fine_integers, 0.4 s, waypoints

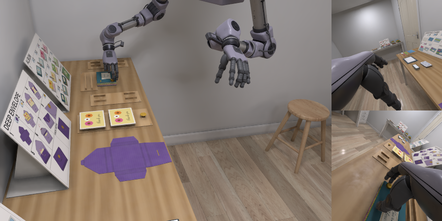R 335 -376 45, 2 4 -100, 40 91 4, 64, tips 15 6 125, 24 87 126, 5 83 123, -11 40 66, -27 37 59. L 328 400 299, 45 18 -87, -30 -89 -34, 96, tips 15 12 123, 26 -105 124, 5 -106 125, -16 -106 122, -40 -102 103. Base. Camera 1123 1032 752, -55 -66 -50, -78 63 3
33508,-37617,4453,6448,30628,616,6365,1488,641,12457,2411,8666,12560,500,8347,12315,-1128,3981,6598,-2695,3716,5948,32786,40006,29896,-27512,5447,-6087,9600,1503,1199,12308,2592,-10543,12444,500,-10619,12530,-1612,-10636,12167,-3972,-10203,10318,0,0,0

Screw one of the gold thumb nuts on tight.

33169,-38235,5392,6754,30653,-53,7130,1496,651,12458,2421,8717,12557,500,10042,12780,-1145,3971,6614,-2722,3709,5956,32939,40092,30001,-27499,5446,-6106,9600,1500,1195,12310,2592,-10540,12445,500,-10616,12531,-1612,-10635,12167,-3972,-10201,10319,13,-32,-1
